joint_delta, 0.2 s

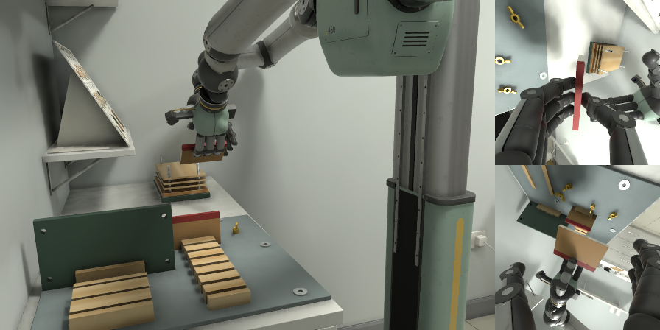R joints 12 73 -28 124 -43 12 -73, 438 -172 1087, 23 79 -57, -88 -8 -46, 126, tips 0 -84 140, 23 82 142, 0 82 142, -23 82 142. L joints 90 32 -112 113 -25 1 -103, 450 -81 1075, 1 -71 -71, 1 -71 71, 3, tips 0 11 144, 23 -10 146, 0 -9 146, -23 -9 146. Torso joints 893. Base. Camera 640 908 1236, -28 -94 -21, -96 29 -3

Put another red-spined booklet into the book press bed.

R675393449461273465669500t500500500i500500500m500500500r500500500 L498502500501503498499497t500476486i500512495m500513494r500513494 B500500500
